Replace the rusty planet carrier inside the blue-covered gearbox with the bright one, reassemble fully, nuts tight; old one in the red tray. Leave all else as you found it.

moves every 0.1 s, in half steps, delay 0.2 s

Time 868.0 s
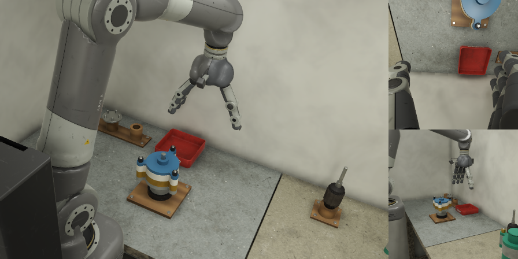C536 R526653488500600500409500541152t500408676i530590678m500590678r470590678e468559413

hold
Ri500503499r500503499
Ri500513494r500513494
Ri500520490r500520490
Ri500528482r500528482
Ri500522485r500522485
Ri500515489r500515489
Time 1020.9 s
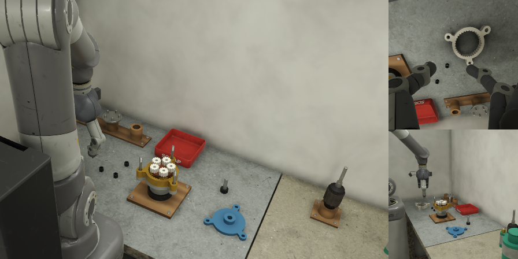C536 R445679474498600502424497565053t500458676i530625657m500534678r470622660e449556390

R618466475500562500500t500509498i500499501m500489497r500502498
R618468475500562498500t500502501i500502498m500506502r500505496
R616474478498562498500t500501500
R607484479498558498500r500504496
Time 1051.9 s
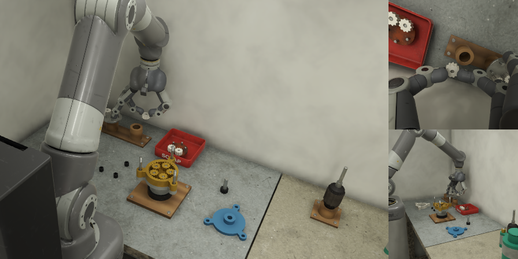C536 R479687530498600500400498505014t500479658i530595676m500516660r470596676e466571443

R428504525500464500500
R456512515500478500500
R479518505500490502500
R494512503
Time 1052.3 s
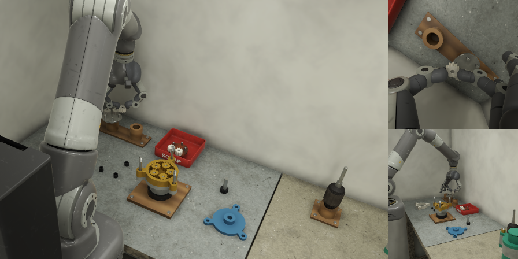C536 R460687536498600499404498474014t500479658i530595676m500516660r470595676e462573448

hold
R500500500
hold
R502502500
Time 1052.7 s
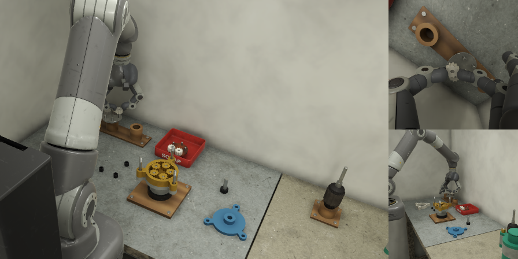C536 R458690536498600499404498471014t500479658i530595676m500516660r470595676e462575450

R500510498
R500520498
R500524498
R500522500
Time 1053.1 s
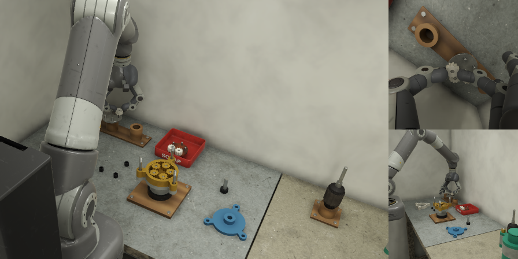C536 R459691536498600499404497471014t500479658i530595676m500516660r470595676e462575450

R500512500
R500504498
hold
hold
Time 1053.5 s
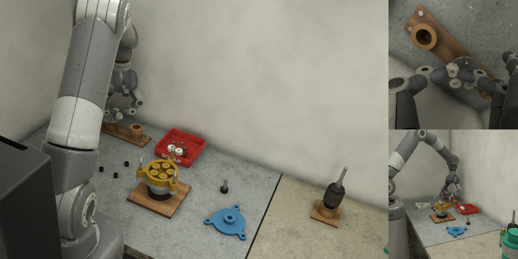C536 R459695536498600499404497471014t500479658i530595676m500516660r470595676e462576451

hold
Rt500504498m500495498
Rt500501499m500498499
Rt500499500m500501500
Rt500498500m500502500
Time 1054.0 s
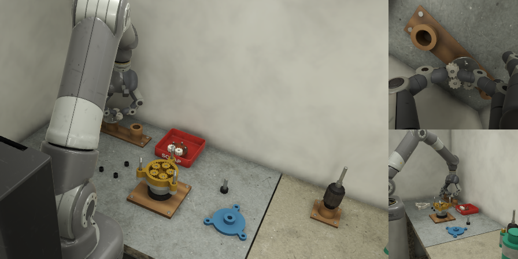C536 R459695536498600499404497471014t500479658i530595676m500516660r470595676e462576451

Rt500497500m500503500
Rt500498500i500505497m500503500r500506497
Rt500499500i500516491r500516492
Rt500501500i500520488r500517491
Ri500518489r500516490
Ri500512492r500515489
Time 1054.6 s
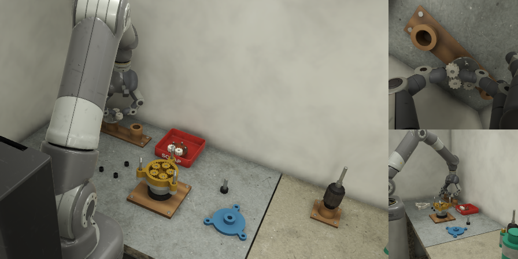C536 R459695536498600499404497471019t500477658i530604671m500520660r470604672e462576451

Ri500509493r500513490
R500496500i500508494
R502486500r500504496
R506474497r500502498e492490487
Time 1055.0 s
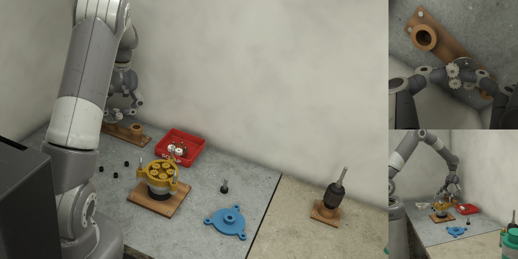C536 R459695536498600499404497471019t500478658i530620661m500520660r470622660e462576451

R524468485
R546470474
R574486459
R589506447
